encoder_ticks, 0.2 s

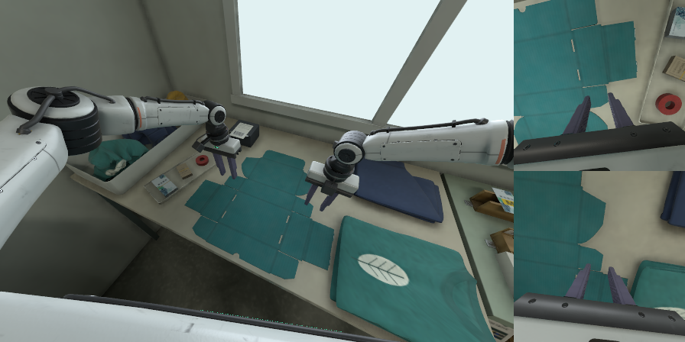R joints 99 31 -124 95 97 -57 78, 473 -154 62, 2 6 -100, -30 -95 -6, 42. L joints 90 21 -116 60 108 -67 17, 575 173 59, -3 -6 -100, 30 95 -7, 42. Torso joints 392. Base. Head 7 49. Camera 148 9 578, 66 8 -75, 12 -99 0
3171,2404,640,3134,3146,1401,2932,42,3073,2292,726,2735,3277,1290,2238,42,392,0,0,2048,2124,2602

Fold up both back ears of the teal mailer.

3112,2376,638,3081,3123,1438,2927,42,3023,2270,723,2674,3276,1322,2205,42,393,0,0,2048,2124,2600
